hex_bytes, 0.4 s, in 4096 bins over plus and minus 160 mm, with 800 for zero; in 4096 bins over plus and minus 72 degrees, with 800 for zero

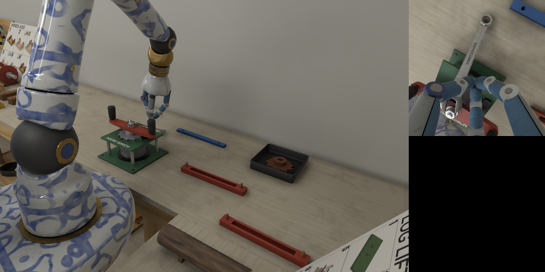R -154 396 914, -18 97 14, 76 23 -60, 2, tips 0 -13 146, 7 2 148, -6 2 148. Base. Camera 517, 1 46 89, 100 -3 0

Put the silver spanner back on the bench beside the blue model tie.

7F780C7FD801806818FFF800849807800800800800800800800800800
